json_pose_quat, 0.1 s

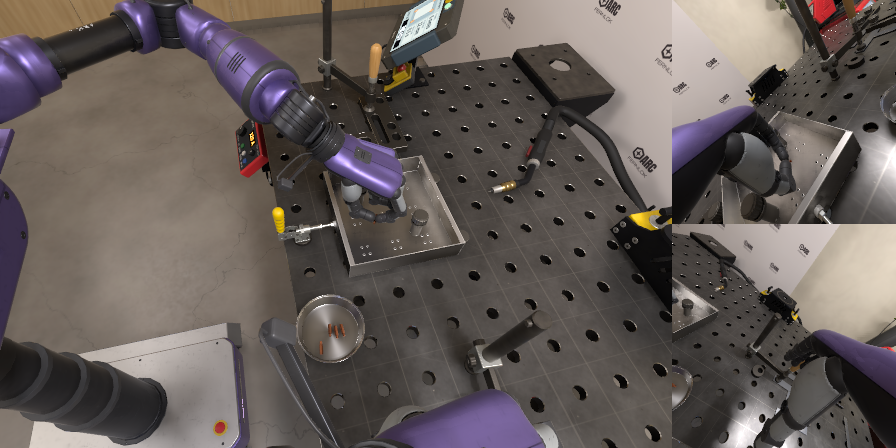R 738 -314 290, 0 0 -100, 100 0 0, 168, tips 26 -19 216, 37 182 218, 7 183 219, -22 184 213, -49 181 180. L 842 184 55, 15 -6 -99, -89 42 -16, 0, tips 29 -68 195, 32 -93 198, 12 -78 113, -18 -74 101, -38 -72 91. Camera 606 -301 826, 14 53 -83, 97 -23 2
{"right": {"position": [0.738, -0.314, 0.290], "rotation": [0.000, 0.708, 0.706, -0.001], "gripper": 0.168, "thumb": [0.026, -0.019, 0.216], "index": [0.037, 0.182, 0.218], "middle": [0.007, 0.183, 0.219], "ring": [-0.022, 0.184, 0.213], "little": [-0.049, 0.181, 0.180]}, "left": {"position": [0.842, 0.184, 0.055], "rotation": [0.047, -0.536, 0.841, -0.065], "gripper": 0.000, "thumb": [0.029, -0.068, 0.195], "index": [0.032, -0.093, 0.198], "middle": [0.012, -0.078, 0.113], "ring": [-0.018, -0.074, 0.101], "little": [-0.038, -0.072, 0.091]}}

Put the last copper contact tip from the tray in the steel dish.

{"right": {"rotation": [0.001, 0.708, 0.706, 0.000], "thumb": [0.026, -0.018, 0.216]}, "left": {"position": [0.840, 0.182, 0.100], "rotation": [0.048, -0.539, 0.839, -0.061], "thumb": [0.030, -0.072, 0.194], "index": [0.033, -0.089, 0.196], "ring": [-0.018, -0.074, 0.100], "little": [-0.037, -0.072, 0.091]}}
